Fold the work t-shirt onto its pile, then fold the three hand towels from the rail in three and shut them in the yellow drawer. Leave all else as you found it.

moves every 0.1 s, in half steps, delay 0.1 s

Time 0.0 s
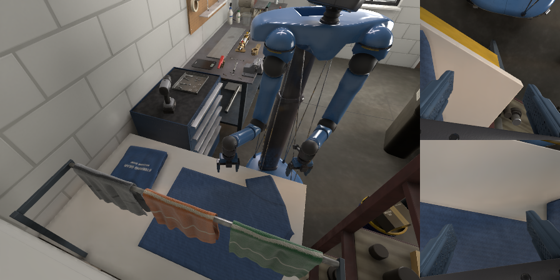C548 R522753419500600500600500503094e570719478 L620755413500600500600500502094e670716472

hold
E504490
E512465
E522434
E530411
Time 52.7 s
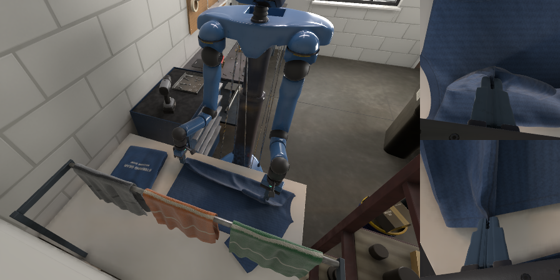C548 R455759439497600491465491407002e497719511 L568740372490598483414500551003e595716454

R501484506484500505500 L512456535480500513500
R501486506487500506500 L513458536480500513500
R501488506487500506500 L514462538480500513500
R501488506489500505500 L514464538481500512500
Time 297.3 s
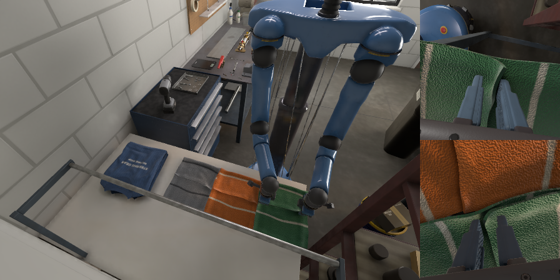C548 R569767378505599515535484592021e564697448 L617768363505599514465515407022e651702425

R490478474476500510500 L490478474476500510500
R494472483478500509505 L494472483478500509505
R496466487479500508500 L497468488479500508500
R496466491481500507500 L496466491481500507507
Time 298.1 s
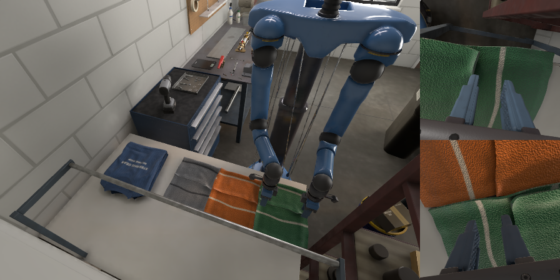C548 R566754371494599484534517592031e565702459 L614755356493598483465482408032e656705435

R496468493486500507500 L497468495487500504500
R497470495487500506500 L497470495487500504500
R498478496490500503500 L497476495491500504500
R498484496495500503503 L498482496493500504503
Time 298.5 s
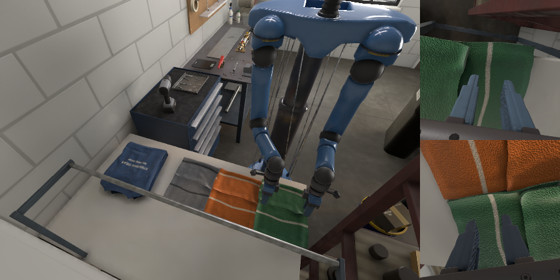C548 R565747369490596473534529590031e565703464 L614747354489596473466471410032e658706439

R498492496496500502500
hold
hold
hold
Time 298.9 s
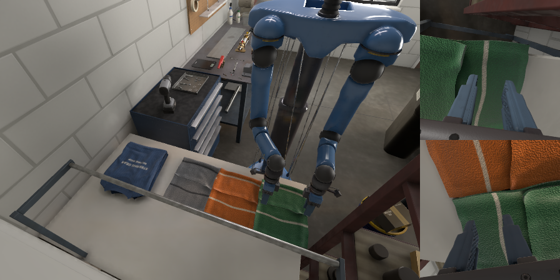C548 R565746369489595472533530589034e565703464 L613746354489595471467469411035e658706440

L500498500
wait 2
L500500500
hold
B497500500
B488500500
B476500500
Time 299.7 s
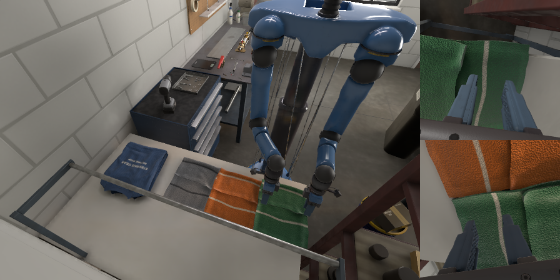C548 R565747370489595472533530589034e566703466 L614747355489595471467469411035e659706441

B463499500
B453498500
R503492512 B445498499
R502494508 B440499499
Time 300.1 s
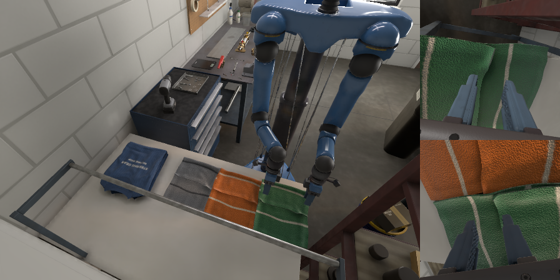C548 R571746385489595472533530589034e570703478 L619746371489595471467469411035e663706454

B437499499
B438498500
B441498500
B447499500
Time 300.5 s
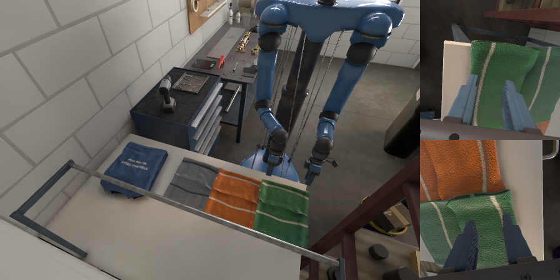C548 R580746412489595472533531589034e579703504 L628746398489595471466469411035e672706480

B454499499
B464499499
B475499500
B488500500
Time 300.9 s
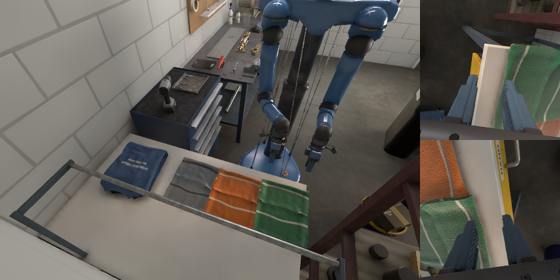C548 R586745432489595471534531589034e587703527 L635745417489595471466468411035e679706502

hold
hold
hold
hold
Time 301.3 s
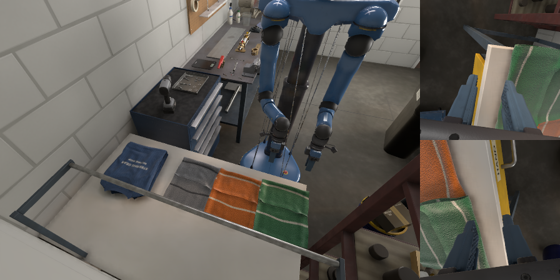C548 R586746431489595472534530589034e587703527 L634746416489595471466469411035e679706502

hold
hold
hold
hold
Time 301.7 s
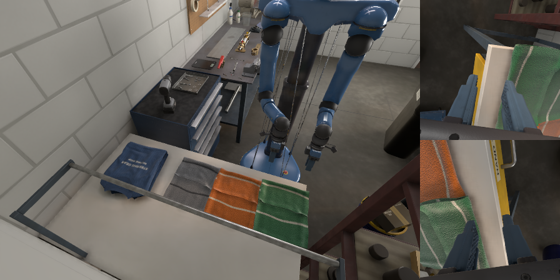C548 R586746432489595471534531589034e587703527 L635746417489595471466469411035e679706502

hold
hold
R500504500 L500504500
R501516502e500518500 L501516502e500518500
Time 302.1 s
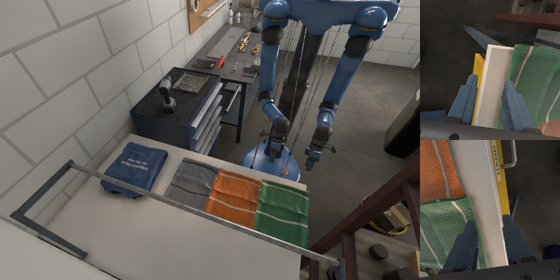C548 R586746432489595472534530589034e587703527 L634746417489595471466469411035e679706502

R501532502e500536500 L501532502e500536500
R501546502e501544502 L501546502e501544502
R499552498e499542503 L499552498e501542502
R499548498e500540500 L499548498e501540502
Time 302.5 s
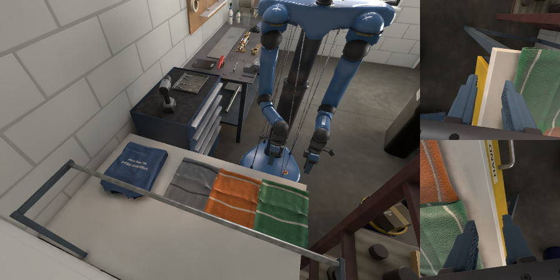C548 R586756432489595472534530589034e587712527 L635756417489595471466469411035e679714503

R500538500e500540500 L500540500e500540500
R501536502e500540500 L501536502e500540500
R501534502e500540500 L501534502e500540500
R500524500e499538498 L501524502e499538498
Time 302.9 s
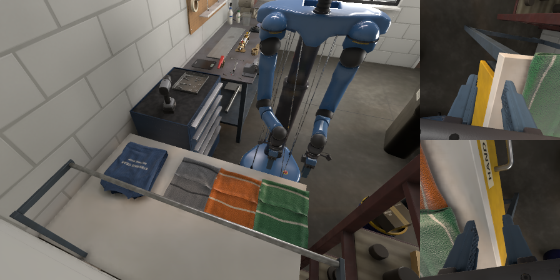C548 R586765432489595472534530589034e587721527 L635765417489595471466469411035e679723503

hold
R500500500
hold
hold
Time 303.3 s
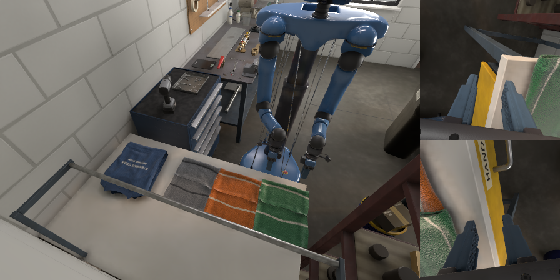C548 R586766432489595472534530589034e587723527 L635766417489595471466469411035e679726502

hold
R493502508498500501500
R486504518496500502500
R479506526496500502500
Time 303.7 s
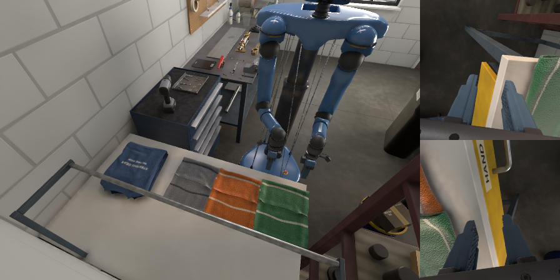C548 R585766434488595470533532589034e586724530 L635766417489595471466469411035e679726502

R473510531494500501500
R469512537492500502500
R468516538493500504500
R465518537493500504500
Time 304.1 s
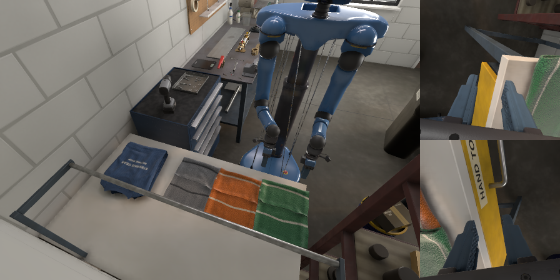C548 R579768440487593466533536587034e585726538 L635766417489595471466469411035e679726502

R462520536490500503500
R461522535490500503500
R462524532491500504500
R462526527491500504500
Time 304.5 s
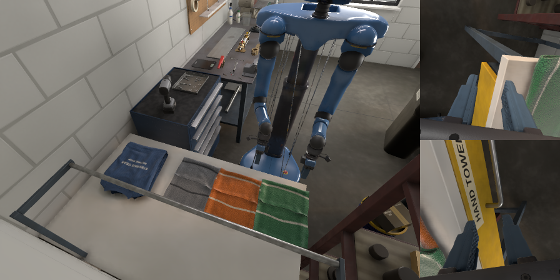C548 R570774449485590459532543584034e585727552 L635766417489595471466469411035e679726502

R461528526491500504497
R462534523491500504500
R467538519493500504500
R474540511
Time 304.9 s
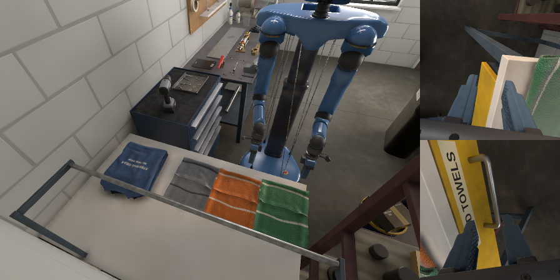C548 R562781454483587454530549581034e586726559 L635766417489595471466469411035e679726502

R480538501
R488532493
R494524492
R496512495
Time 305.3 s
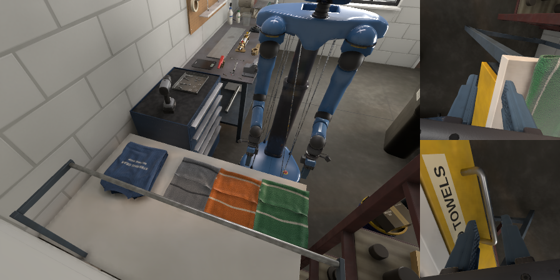C548 R559788453483587453530550581031e586727558 L635766417489595471466469411035e679726502

hold
hold
hold
hold
R499510494
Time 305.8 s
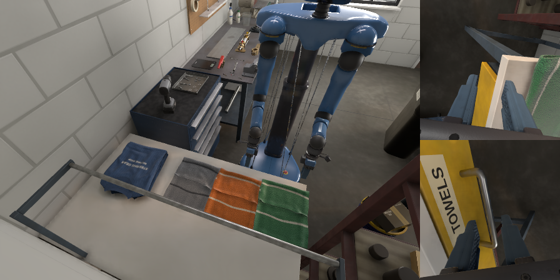C548 R559789453482587453530550581031e586727557 L635766417489595471466469411035e679726502

R496520488
R494528483
R492532479
R492534479
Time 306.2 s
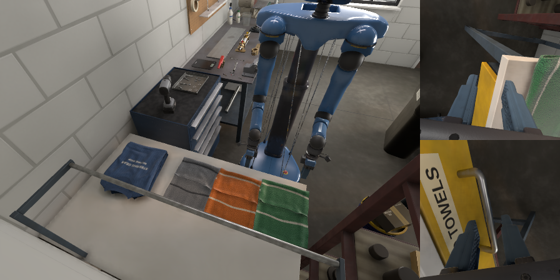C548 R558793451482587454530550581031e586727554 L635766417489595471466469411035e679726502

R493534481
R495528485
R496522487498502501500
hold
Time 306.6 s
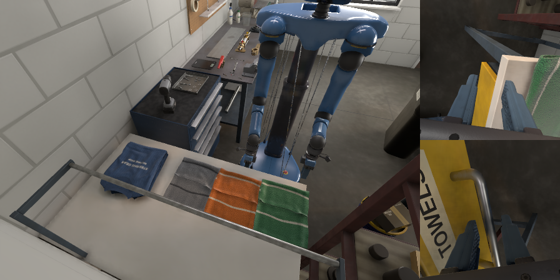C548 R556801446482587453531550581031e584727547 L635766417489595471466469411035e679726502

R501502497
hold
R500500500500500500488
hold
hold
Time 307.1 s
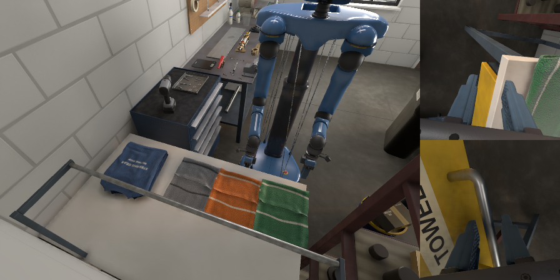C548 R556802445482586453531550581031e584727547 L635766417489595471466469411035e679726502

hold
R500498500500500500481
hold
hold
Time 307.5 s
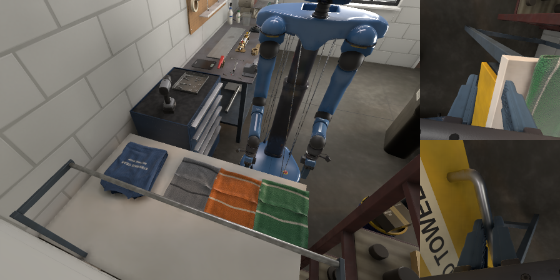C548 R556802445482586453531550581012e584727547 L635766417489595471466469411035e679726502

R500498500499500498500
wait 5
R498498501
hold
hold
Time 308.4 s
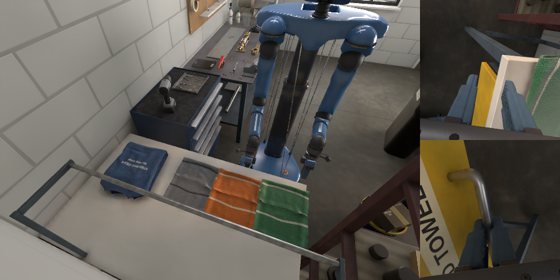C548 R556802445482587453530550581012e584727547 L635766417489595471466469411035e679726502

R499498503
R501498506
R504498512
R505498520
R509498527
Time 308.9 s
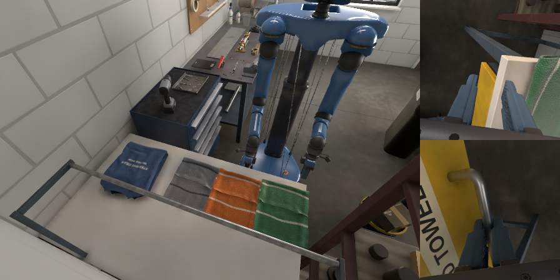C548 R556802446482586453530551581012e584727548 L634766416489595471466469411035e679726502

R512498534
R513498540
R515498544
R516498546
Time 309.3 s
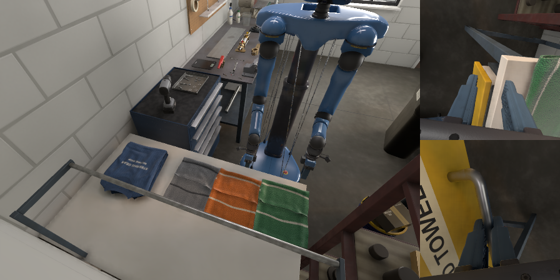C548 R558802451482586452530551581012e585727552 L634766417489595471466469411035e679726502

R516498546
R515498544
R516498546
R516498546
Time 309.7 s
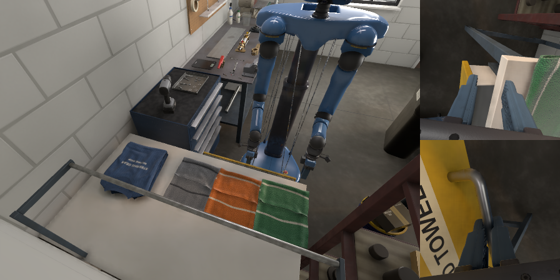C548 R561802459482586452530551581012e587726562 L634766417489595471466469411035e679726502

R516498546
R516498546
R516498546
R516498546
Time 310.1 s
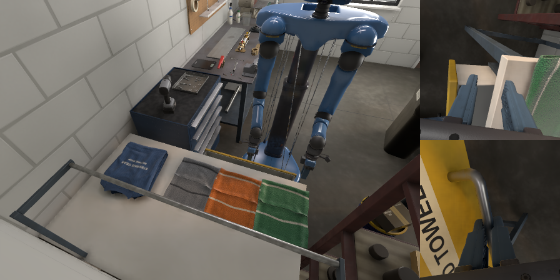C548 R564802466482586452530551581012e588725568 L634766417489595471466469411035e679726502

R516498546
R516498546
R516498546
R516498546
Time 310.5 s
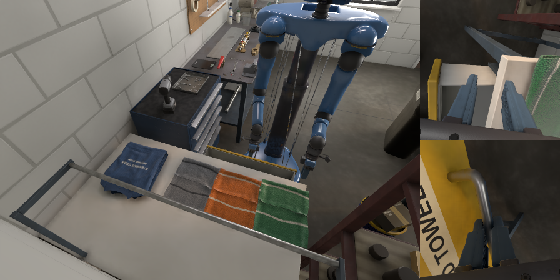C548 R567802473482586452530551581012e589724575 L634766417489595471466469411035e679726502

R516498546
R516498546
R516500546
R518500545
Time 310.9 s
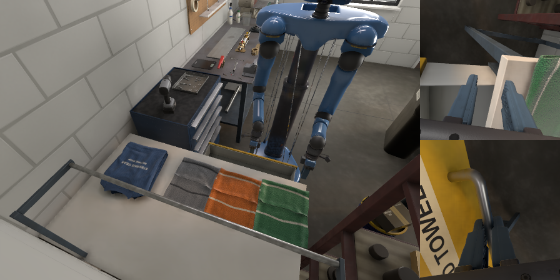C548 R569802480482586452530551581012e589722582 L634766417489595471466469411035e679726502

R518500547
R517500548
R516500546 L501498502
R517500543
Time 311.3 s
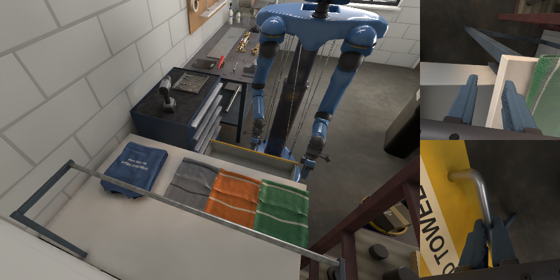C548 R572802489482586452530551580012e587718590 L634766417489595471466469411035e679726502

R516500541
R513500536
R511500532
R510500524
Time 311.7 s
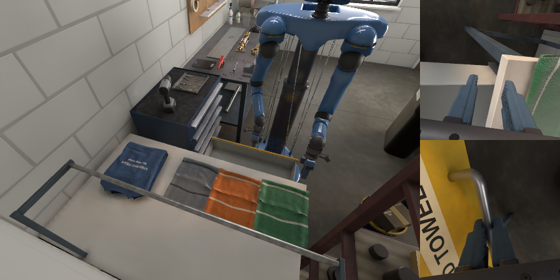C548 R574802494482586452530551580012e585717594 L634766417489595471466469411035e679726502

R507500519
hold
hold
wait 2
R506500517503502496500
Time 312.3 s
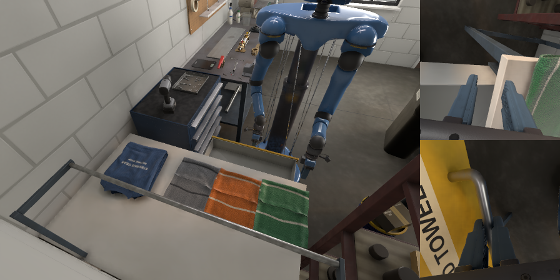C548 R575802495482586452530551581012e584716595 L634766417489595471466469411035e679726502

R508500521
R509500522505502497500
R509500522
R509500522
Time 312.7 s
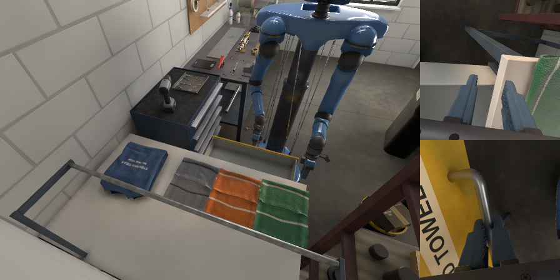C548 R576802497482587454530550581012e582715596 L634766417489595471466469411035e679726502

R509500522505502496500
R509500522
R509500522
R509500522505502496500
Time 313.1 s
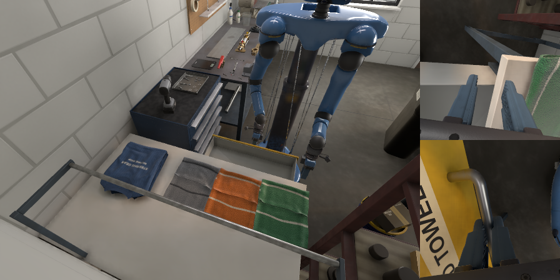C548 R577802500483587455531549582012e581714598 L634766417489595471466469411035e679726502

R509500522
R509500522
R509500522505502496500
R509500522
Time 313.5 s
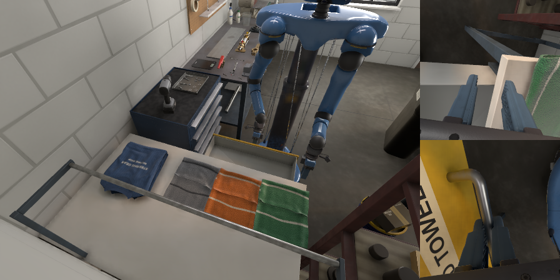C548 R577802502483588456531547583012e580714599 L634766417489595471466469411035e679726502

R509500522
R509500522505502496500
R509500522
R509498522505502496500
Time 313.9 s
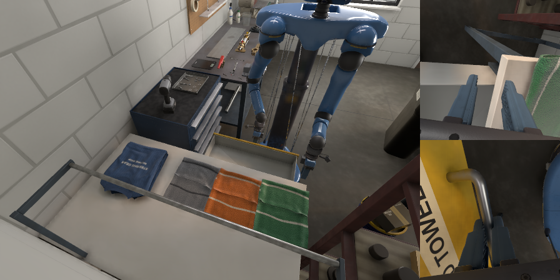C548 R578802504484589458531545583012e578713600 L634766417489595471466469411035e679726502

R509498522
R509498522503502496500
R509498522505502496500
R508498521
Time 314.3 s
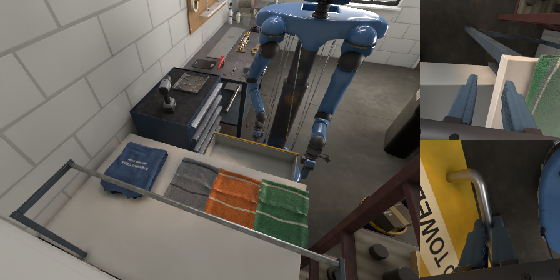C548 R579802507484590459531544584012e576712601 L634766417489595471466469411035e679726502

R508498521
R509498522503502496500
R509498522505502496500
R509498522
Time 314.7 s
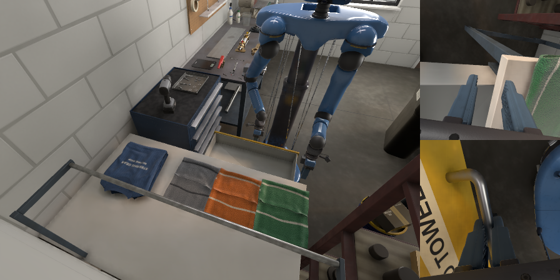C548 R580802510485591461532542585012e573711602 L634766417489595471466469411035e679726502

R509498522505502496500
R508498521
R508498521
R509498522503502496500
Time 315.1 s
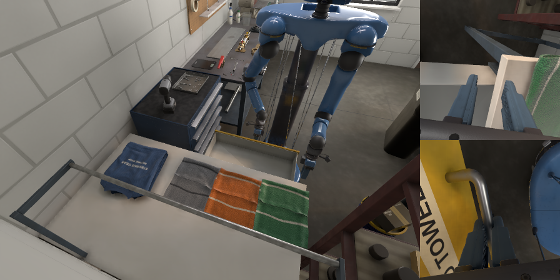C548 R581802512485591462532540586012e570710602 L634766417489595471466469411035e679726502

R509498522505502496500
R508498521
R508498521505502496500
R508498521
